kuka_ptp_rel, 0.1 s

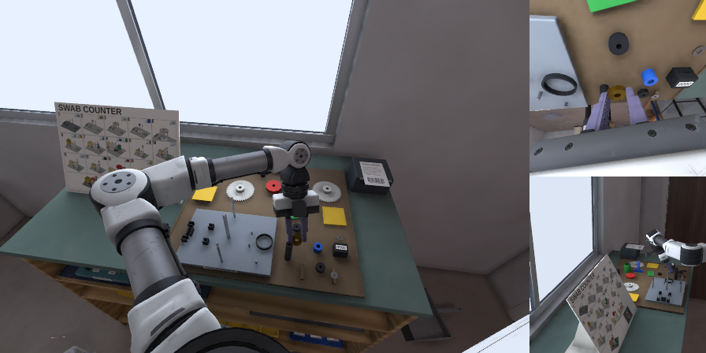R joints -24 91 95 111 62 93 105, 529 -222 58, -48 10 -87, -21 -98 0, 27. Torso joints 619. Base. Head -20 43. Camera 248 -28 595, 68 -25 -69, -34 -94 0

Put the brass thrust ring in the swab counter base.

PTP_REL {A1 -1.34, A2 1.25, A3 -1.57, A4 0.40, A5 -1.85, A6 0.04, A7 -1.86}
GRIP(0.0)
